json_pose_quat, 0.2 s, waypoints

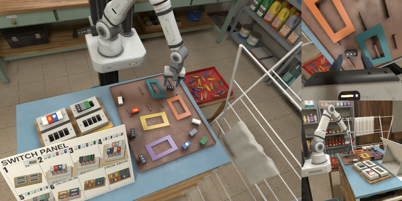R 427 261 913, 0 0 -100, -39 -92 0, 58. Base. Camera 1052 -190 1779, -51 28 -81, 35 93 10
{"arm": {"position": [0.427, 0.261, 0.913], "rotation": [0.001, -0.980, 0.198, -0.002], "gripper": 0.058}, "base": [0.000, 0.000, 0.000]}

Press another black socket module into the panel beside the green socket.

{"arm": {"position": [0.427, 0.261, 0.903]}}
